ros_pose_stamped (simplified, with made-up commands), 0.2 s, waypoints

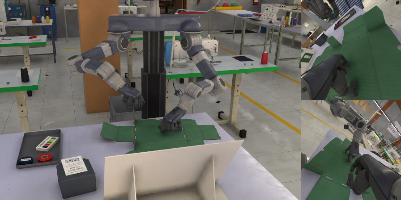R 510 -117 124, 1 9 -100, 9 99 9, 0, tips 17 38 106, 19 56 107, 7 43 69, -10 40 62, -21 40 55. L 516 56 0, 1 0 -100, -43 90 0, 31, tips 14 -16 107, 16 -79 108, 6 -44 75, -10 -40 66, -21 -39 60. Base. Camera 1942 -94 732, -93 3 -36, 4 100 0
right_pose: {position: {x: 0.5101, y: -0.1166, z: 0.1240}, orientation: {x: 0.043, y: 0.998, z: 0.043, w: 0.004}}
right_gripper: {position: 0.0000}
right_thumb: {thumb_x: 0.0172, thumb_y: 0.0377, thumb_z: 0.1058}
right_index: {index_x: 0.0188, index_y: 0.0564, index_z: 0.1074}
right_middle: {middle_x: 0.0065, middle_y: 0.0433, middle_z: 0.0693}
right_ring: {ring_x: -0.0097, ring_y: 0.0401, ring_z: 0.0621}
right_little: {little_x: -0.0213, little_y: 0.0401, little_z: 0.0550}
left_pose: {position: {x: 0.5161, y: 0.0563, z: -0.0004}, orientation: {x: -0.219, y: 0.976, z: -0.001, w: 0.004}}
left_gripper: {position: 0.0306}
left_thumb: {thumb_x: 0.0145, thumb_y: -0.0155, thumb_z: 0.1072}
left_index: {index_x: 0.0158, index_y: -0.0788, index_z: 0.1077}
left_middle: {middle_x: 0.0063, middle_y: -0.0435, middle_z: 0.0747}
left_ring: {ring_x: -0.0098, ring_y: -0.0400, ring_z: 0.0664}
left_little: {little_x: -0.0213, little_y: -0.0390, little_z: 0.0600}
base: {forward: 0.0000, left: 0.0000, turn_left: 0.000}

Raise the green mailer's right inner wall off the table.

right_pose: {position: {x: 0.5116, y: -0.1679, z: 0.1158}, orientation: {x: 0.043, y: 0.998, z: 0.043, w: 0.002}}
right_gripper: {position: 0.0054}
right_thumb: {thumb_x: 0.0172, thumb_y: 0.0320, thumb_z: 0.1067}
right_index: {index_x: 0.0182, index_y: 0.0620, index_z: 0.1085}
right_middle: {middle_x: 0.0065, middle_y: 0.0429, middle_z: 0.0736}
right_ring: {ring_x: -0.0098, ring_y: 0.0399, ring_z: 0.0645}
right_little: {little_x: -0.0209, little_y: 0.0395, little_z: 0.0589}
left_pose: {position: {x: 0.5163, y: 0.0568, z: -0.0133}, orientation: {x: -0.219, y: 0.976, z: 0.000, w: -0.001}}
left_gripper: {position: 0.0330}
left_thumb: {thumb_x: 0.0129, thumb_y: -0.0143, thumb_z: 0.1091}
left_index: {index_x: 0.0149, index_y: -0.0807, index_z: 0.1094}
left_middle: {middle_x: 0.0063, middle_y: -0.0435, middle_z: 0.0745}
left_ring: {ring_x: -0.0107, ring_y: -0.0401, ring_z: 0.0660}
left_little: {little_x: -0.0210, little_y: -0.0390, little_z: 0.0603}
